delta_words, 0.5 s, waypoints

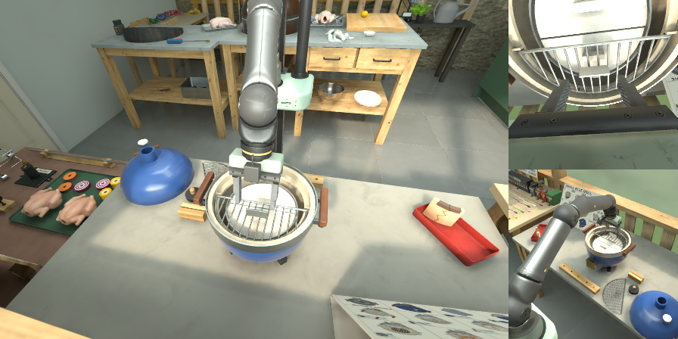R -16 428 354, -7 97 -25, 97 0 -25, 74. Base. Camera 644, -3 68 73, 100 4 0

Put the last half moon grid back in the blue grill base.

R left 41 up 28 away 75 cw 16
